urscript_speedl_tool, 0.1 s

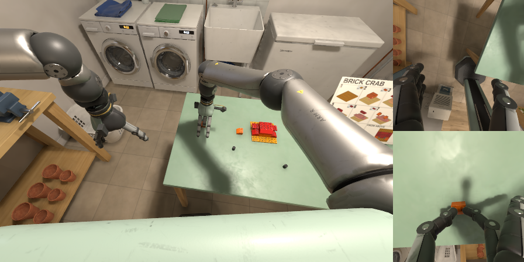R 47 669 515, -1 100 1, -14 1 -99, 9, tips 0 -11 145, 23 99 132, 0 15 147, -23 102 130. L -257 469 284, 0 100 0, 100 0 4, 126, tips 0 76 145, 23 -74 147, 0 -74 147, -23 -74 147. Base. Camera 1528, 0 83 56, 100 0 0

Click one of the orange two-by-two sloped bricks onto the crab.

speedl(in_tool([0.000, 0.000, 0.000, 0.00, 0.00, 0.00]), a=5) # right
rq_move(255) # right
set_thumb([0.000, 0.031, -0.023]) # right
set_index([0.000, -0.030, 0.023]) # right
set_middle([0.000, -0.046, -0.021]) # right
set_ring([0.000, -0.040, 0.035]) # right
speedl(in_tool([0.000, 0.000, 0.000, 0.00, 0.00, 0.00]), a=5) # left
rq_move(0) # left
set_thumb([0.000, 0.000, 0.000]) # left
set_index([0.000, 0.000, 0.000]) # left
set_middle([0.000, 0.000, 0.000]) # left
set_ring([0.000, 0.000, 0.000]) # left
set_base([0.000, 0.000, 0.00])
